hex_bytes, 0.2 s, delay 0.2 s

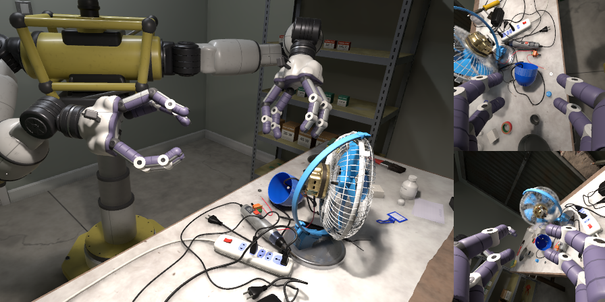R -109 293 722, 99 8 -6, -10 82 -57, 76, tips 29 -56 234, 29 46 233, -29 46 233, -29 -46 233. L 214 328 907, -15 82 -55, -67 33 67, 114, tips 29 70 235, 29 -69 235, -29 -69 235, -29 69 235. Camera 1273, 2 41 91, 100 -5 0

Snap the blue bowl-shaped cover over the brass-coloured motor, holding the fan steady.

7EF8608A380E8688BD89F8008008008008008008008008008008008007C27909377767F58CB6F5800800800800800800800800800800800800
